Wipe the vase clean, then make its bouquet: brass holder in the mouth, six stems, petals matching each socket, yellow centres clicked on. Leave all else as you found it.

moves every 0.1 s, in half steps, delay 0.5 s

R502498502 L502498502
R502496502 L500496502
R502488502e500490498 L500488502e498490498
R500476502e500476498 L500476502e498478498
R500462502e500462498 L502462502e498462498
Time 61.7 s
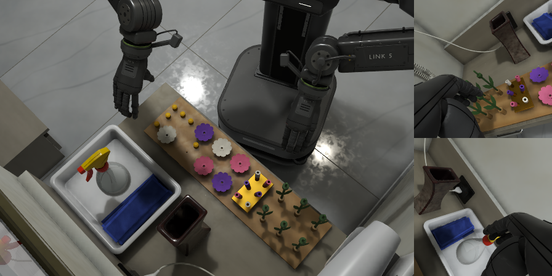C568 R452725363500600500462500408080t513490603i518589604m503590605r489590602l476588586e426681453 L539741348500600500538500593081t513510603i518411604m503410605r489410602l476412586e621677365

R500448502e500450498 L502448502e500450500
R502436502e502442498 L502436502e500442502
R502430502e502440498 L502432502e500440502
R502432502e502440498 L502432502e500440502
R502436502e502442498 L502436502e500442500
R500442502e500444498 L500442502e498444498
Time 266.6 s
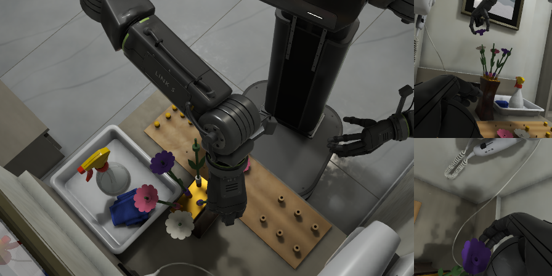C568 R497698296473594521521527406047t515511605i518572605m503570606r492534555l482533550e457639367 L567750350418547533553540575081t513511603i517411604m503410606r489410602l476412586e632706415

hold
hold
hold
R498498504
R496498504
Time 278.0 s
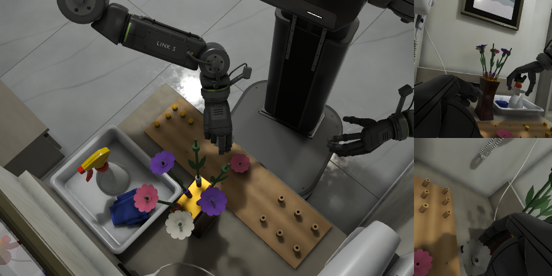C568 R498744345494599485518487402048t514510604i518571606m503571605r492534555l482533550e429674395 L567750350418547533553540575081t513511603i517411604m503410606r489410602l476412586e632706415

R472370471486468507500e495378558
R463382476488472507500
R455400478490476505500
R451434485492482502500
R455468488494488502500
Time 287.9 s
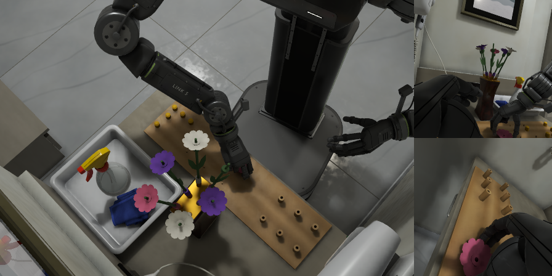C568 R508787344500600500547500412052t514509605i518573606m503573606r492534555l482533550e443697390 L567750350418547533553540575081t513511603i517411604m503410606r489410602l476412586e632706415

Rt501504500
hold
hold
R500476502
R502448500498502502500e485464487
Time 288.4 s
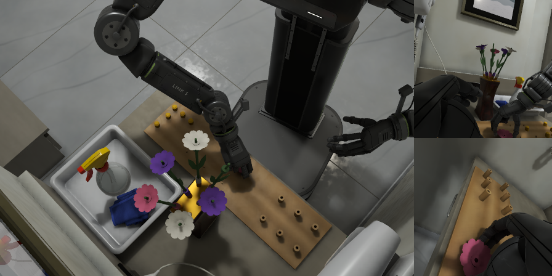C568 R508787344500600500547500412049t514508605i518571606m503570606r492534555l482533550e443697390 L567750350418547533553540575081t513511603i517411604m503410606r489410602l476412586e632706415

R504412498498504504500
R508388496496504508500
R512370495497506510500e482418469
R514362493495506512500e488412465
R514358491495508514500e496410462
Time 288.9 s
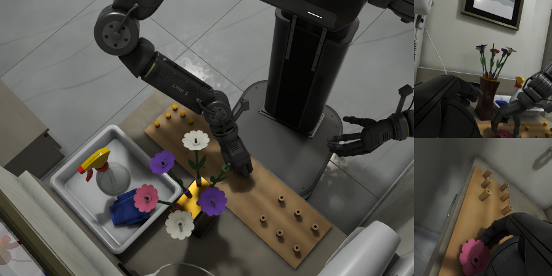C568 R508785344500600500547500412048t515509605i518570606m503570606r492534555l482533550e442695389 L567750350418547533553540575081t513511603i517411604m503410606r489410602l476412586e632706415

R513358489495508514500e502408462
R511358485495510516500e508404462
R509358481495510516500e516404463
R509358479493510516500e522398465
R507358476493510516500
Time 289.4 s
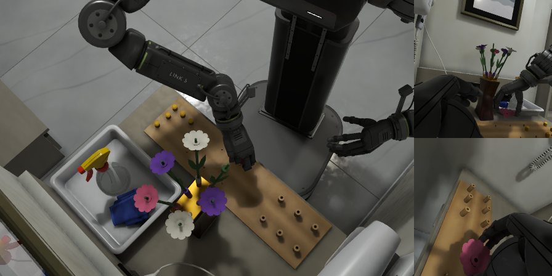C568 R509764342495600497544500410048t515509605i518570606m503570606r492534555l482533550e439683385 L567750350418547533553540575081t513511603i517411604m503410606r489410602l476412586e632706415

R506360472493510516500e531378474
R502362466493510516500e541360482
R500366458493510516500e546342494
R493370450495508516500e544358508
R487386441495508514500e533392514
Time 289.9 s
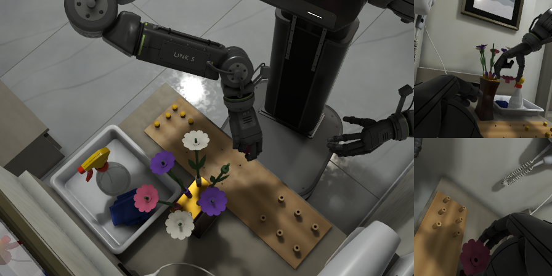C568 R511736339484599494538501407048t515509605i518570606m503570606r492534555l482533550e440664378 L567750350418547533553540575081t513511603i517411604m503410606r489410602l476412586e632706415

R478408433495506510500e521430515
R473448435496506508500
R469484442496504506500
R470518460
R475534477
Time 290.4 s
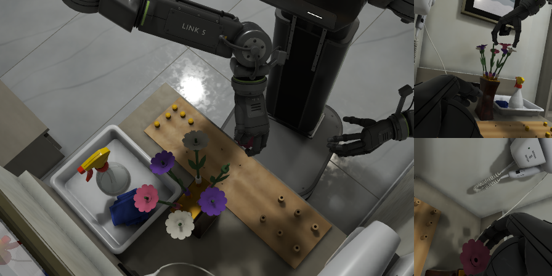C568 R510706330471595491531501405047t515509605i518570606m503570606r492534555l482533550e449632375 L567750350418547533553540575081t513511603i517411604m503410606r489410602l476412586e632706415

R483530491
R492518498
hold
hold
hold
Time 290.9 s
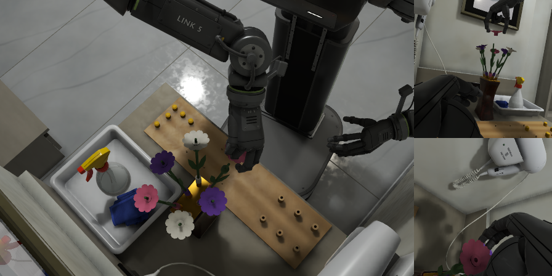C568 R505699318466594490528500404047t515509605i518570606m503570606r492534555l482533550e449630375 L567750350418547533553540575081t513511603i517411604m503410606r489410602l476412586e632706415

hold
hold
hold
R498498506
hold
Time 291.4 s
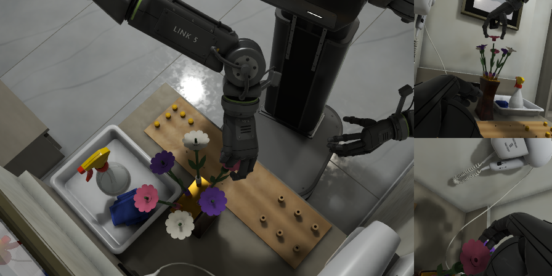C568 R504703317466594490528500404047t515509605i518570606m503569606r492534555l482533550e449632375 L567750350418547533553540575081t513511603i517411604m503410606r489410602l476412586e632706415

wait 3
R500502502
R498506502
R498510502
R498508502
R498506502
R498504502
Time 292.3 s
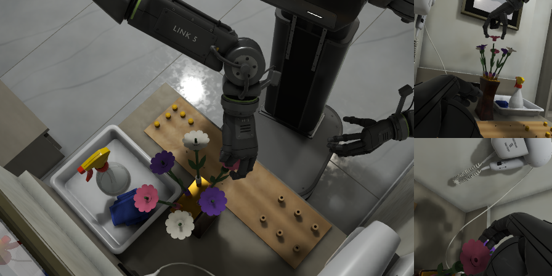C568 R503703317466594490528500404047t515510605i518570606m503569606r492534555l482533550e449632375 L567750350418547533553540575081t513511603i517411604m503410606r489410602l476412586e632706415

R498504502
hold
R498502502
R498504502
hold
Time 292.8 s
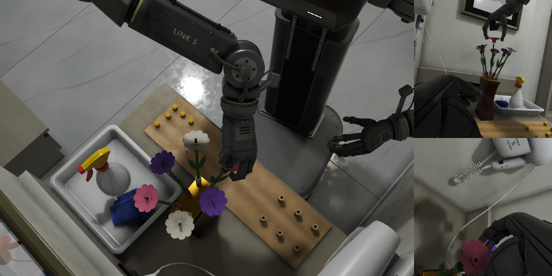C568 R503704317466594490528500404047t515510605i518570606m503569606r492534555l482533550e449633375 L567750350418547533553540575081t513511603i517411604m503410606r489410602l476412586e632706415

hold
hold
hold
R498502504
R496506502
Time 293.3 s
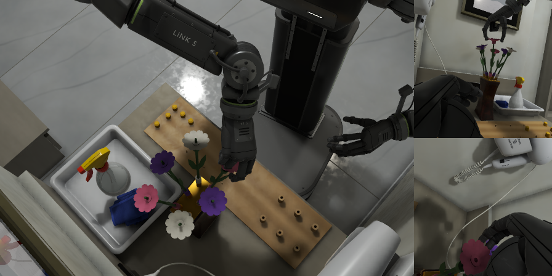C568 R503705317466594490528500404047t515510605i518570606m503569606r492534555l482533550e448634375 L567750350418547533553540575081t513511603i517411604m503410606r489410602l476412586e632706415

R496510502
R496512500
R496512502
R494512502
R494512502
R494514500
hold
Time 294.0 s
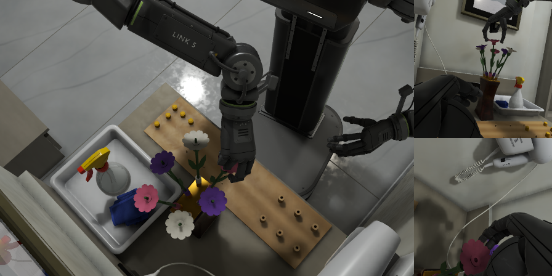C568 R502706317466594490528500404047t515510605i518570606m503569606r492534555l482533550e448635375 L567750350418547533553540575081t513511603i517411604m503410606r489410602l476412586e632706415

R498506502
hold
hold
hold
Rt500501500i500499500m500499500
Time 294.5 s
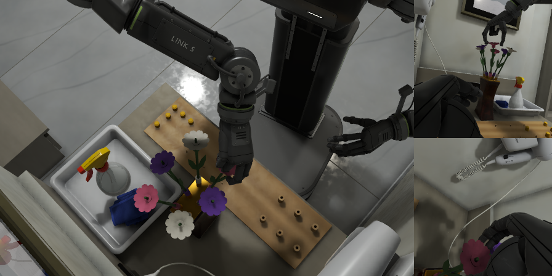C568 R501709316466594490528500404047t515510605i518570606m503569606r492534555l482533550e448637374 L567750350418547533553540575081t513511603i517411604m503410606r489410602l476412586e632706415

Rt501500500i500499500m500499500
Rt500499500i500501500m500501500
R500496504t500498500i500502500m500502500
R506480506t500498500i500503500m500503500e508480502
R515460509t500497500i500504500m500504500
R527450519t499494500i500506500m501508500
R534454530500502498500i501505500
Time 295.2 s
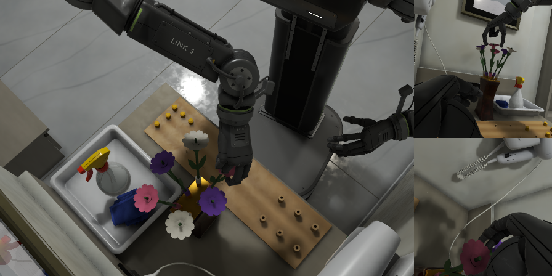C568 R501710316466594490528500404048t515509605i518570606m503570606r492534555l482533550e448637374 L567750350418547533553540575081t513511603i517411604m503410606r489410602l476412586e632706415

R539480550502502494500t498496499m502504499
R538512568504502492500t498498499
R528548581503502490500t499498499i501501500e497528490
R515578587503502490500e491548488
R496596584503502488500e478566495
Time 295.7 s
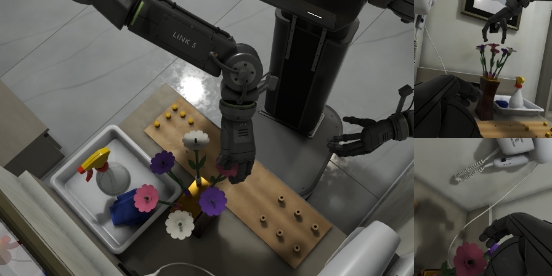C568 R504704318466594490528500404059t515504606i518576606m504577606r492534555l482533550e449632375 L567750350418547533553540575081t513511603i517411604m503410606r489410602l476412586e632706415

R482606581505502486500e464582506
R468612574505502484500e451592521
R458614568505502484500e442594535
R449614563505502484500e440590547
R445614557505502484500e437592563
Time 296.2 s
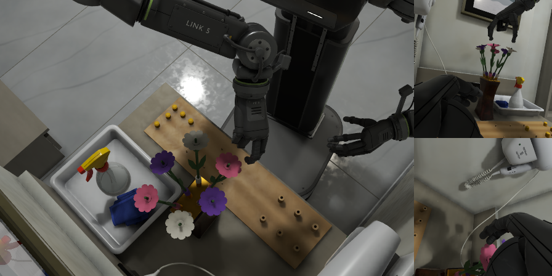C568 R510709330471595492527500404065t513500605i520578606m505579605r492534555l482533550e449635373 L567750350418547533553540575081t513511603i517411604m503410606r489410602l476412586e632706415

R441612553505502484500e429604590
R435612550505502484500e428620620
R428612544503502486500e433618640
R424614542503502486500e450608645
R422614538503502488500e467580626
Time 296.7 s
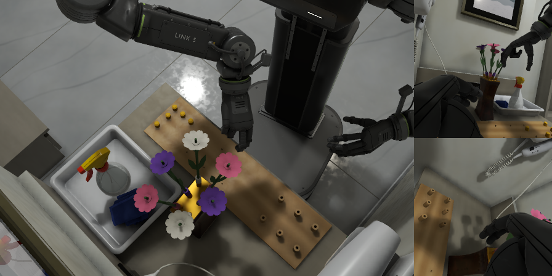C568 R504731344481598495525500403066t513500604i520579606m505579605r492534555l482533550e440653378 L567750350418547533553540575081t513511603i517411604m503410606r489410602l476412586e632706415

R424612534503502488500e479558603
R427608528503502490500e492544573
R437604523502502492500e499540552
R455588516502502494500
R474570509
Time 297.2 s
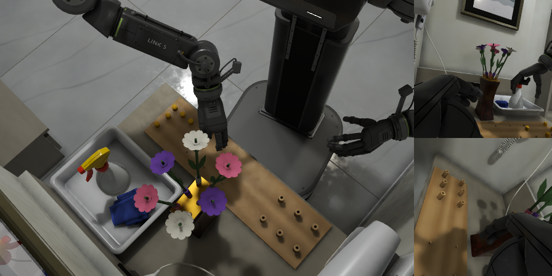C568 R492754353492600498524500403066t513500604i520579606m505579605r492534555l482533550e427675400 L567750350418547533553540575081t513511603i517411604m503410606r489410602l476412586e632706415

R490542505
R498522502
hold
hold
hold
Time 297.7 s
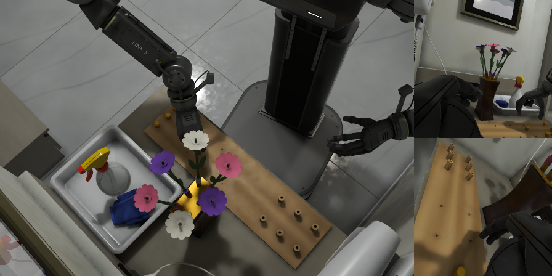C568 R478777359499600500523500403066t513500604i520579606m505579605r492534555l482533551e426686416 L567750350418547533553540575081t513511603i517411604m503410606r489410602l476412586e632706415

hold
hold
R502498498
hold
hold
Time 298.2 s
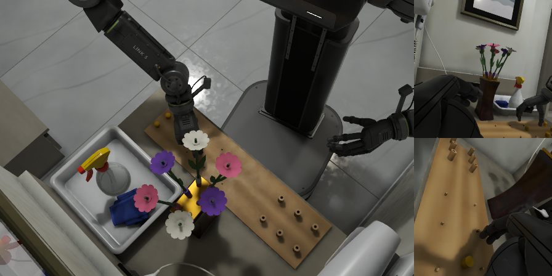C568 R477781359500600500522500403066t513500604i520579606m505579605r492534555l482533550e427688416 L567750350418547533553540575081t513511603i517411604m503410606r489410602l476412586e632706415

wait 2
R500504500t500506500i500496500m500494500
R500508500t500512500i500490500m500488500
R502512502t500512500i500489500m500488500
R502512502t500512500i500490500m500488500
R502512502t500510500i500489500m500493500
R500512500t500503500i500495500m500495500
R500512500t500503500i500495500m500497500
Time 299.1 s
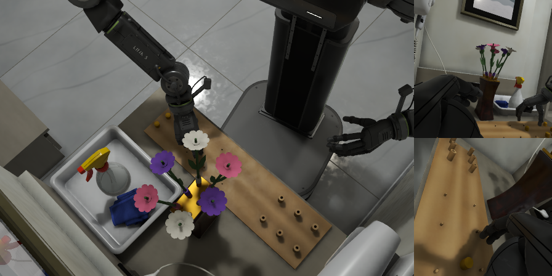C568 R478781359500600500522500403060t513503604i520576606m505576605r492534555l482533550e427689416 L567750350418547533553540575081t513511603i517411604m503410606r489410602l476412586e632706415

R500510500t500501500m500499500l500500499
R500510502t500506499i500495499m500497499r500500498l500500498
R500510502t500501500i500499500m500500501r499500500l500500499
R500510502m500499501
R500508502t500499500r500500501l500500501
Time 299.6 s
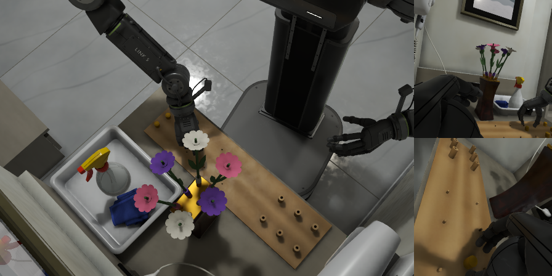C568 R478784359500600500522500403031t513517605i520561606m505562605r492534555l482533550e427690416 L567750350418547533553540575081t513511603i517411604m503410606r489410602l476412586e632706415

R502508502i500501500
R502508500
hold
hold
hold
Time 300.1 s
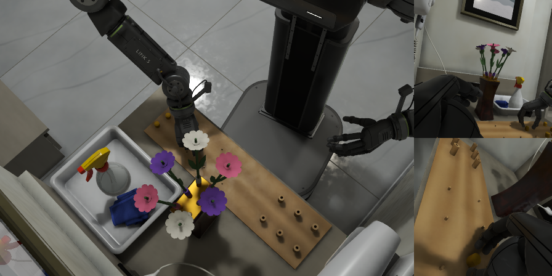C568 R477786359500600500522500403026t513520604i520558606m505560606r491534555l482533549e428692416 L567750350418547533553540575081t513511603i517411604m503410606r489410602l476412586e632706415

R500500502
hold
hold
hold
Rt500504500i499498500m499497500
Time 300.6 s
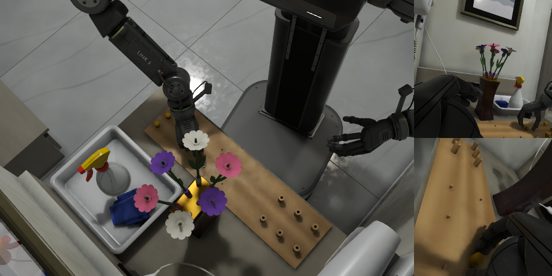C568 R478787359500600500522500403026t513520604i520559606m505559606r492534555l482533550e429693416 L567750350418547533553540575081t513511603i517411604m503410606r489410602l476412586e632706415

Rt499505500i499496499m499496498
Rt500508499i499496499m499496499
Rt501508498i500496499m499496498
Rt501508498i500496499m499496498
Rt501507499i500496499m500496499
Rt501506499i499496499m500496498
Rt500506499i499496499m500496498
Rt500508498
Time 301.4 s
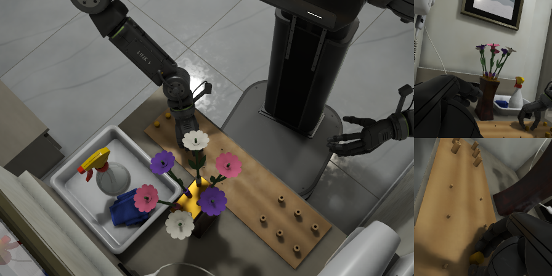C568 R478788359500600500522500403014t513527603i519555605m504554604r492534555l482533550e429693416 L567750350418547533553540575081t513511603i517411604m503410606r489410602l476412586e632706415

Rt500509497m500497499
hold
Rt500508497
hold
hold
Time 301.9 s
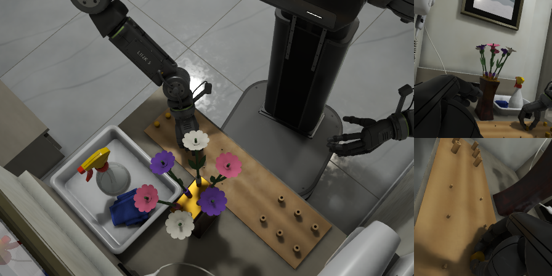C568 R478788359500600500522500403008t514531603i519553604m503551603r492534555l482533550e429693416 L567750350418547533553540575081t513511603i517411604m503410606r489410602l476412586e632706415

R500476500
R496450498502502498500e484462497
R487416491502508496500e472436499
R477392483504512494500e468416500
R469378474506518492500e466408508
R464370470506520492500e471412518
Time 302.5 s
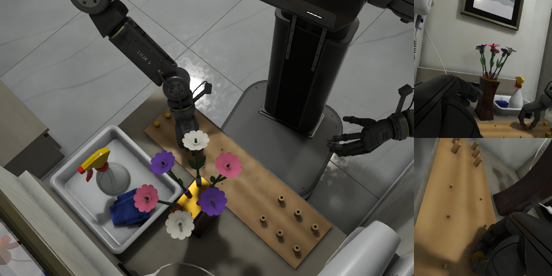C568 R478787359500600500522500403007t514532603i519553604m503551603r492534555l482533550e429693416 L567750350418547533553540575081t513511603i517411604m503410606r489410602l476412586e632706415

R466368466507522490500
R464368462507524490500
R466368458507526488500
R465370454509528487500e491426513
R465372450509528485500e494428506
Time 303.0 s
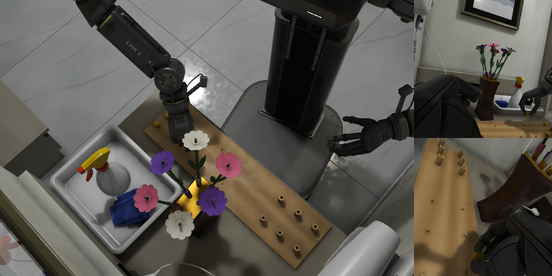C568 R474769356503600502515501401007t514532603i519553604m503551603r492534555l482533550e423677417 L567750350418547533553540575081t513511603i517411604m503410606r489410602l476412586e632706415

R465372446509530485500
R467374442509530485500
R469376438509530485500
R470380429509530487500
R470382425509530487500e514436467
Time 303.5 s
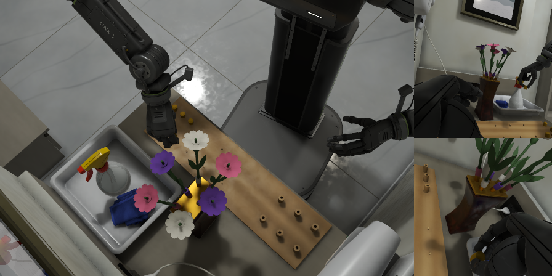C568 R467745349511599505500505400007t514532603i519553604m503551603r492534555l482533550e420663419 L567750350418547533553540575081t513511603i517411604m503410606r489410602l476412586e632706415

R474388417507528488500
R475392411507528488500
R481402403507526488500
R486414395507524488500
R494436390505522490500
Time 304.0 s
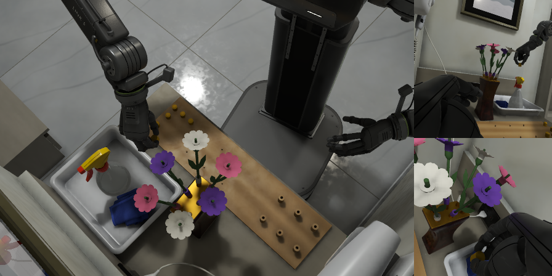C568 R460718335523597508478513403007t514532603i519553604m503551603r492534555l482533550e421648416 L567750350418547533553540575081t513511603i517411604m503410606r489410602l476412586e632706414

R502464392504520492500e547490403
R513500409504516494500
R520530431502514496500
R522548463
R521552485
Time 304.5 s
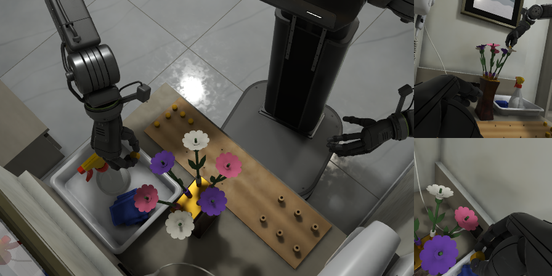C568 R455698316533594509462521410007t514532603i519553604m503551603r492534555l482533550e426640402 L567750350418547533553540575081t513511603i517411604m503410606r489410602l476412586e632706415

R514538499
hold
hold
hold
hold
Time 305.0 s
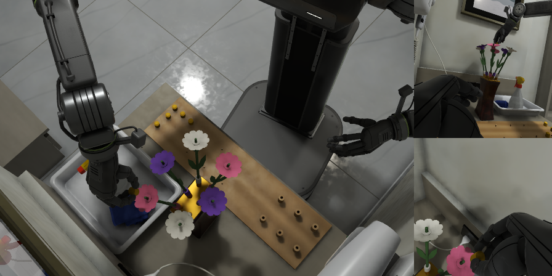C568 R457699300537592508455526415007t514532603i519553604m503551603r492534555l482533550e432641390 L567750350418547533553540575081t513511603i517411604m503410606r489410602l476412586e632706415

hold
hold
hold
R500498504
hold
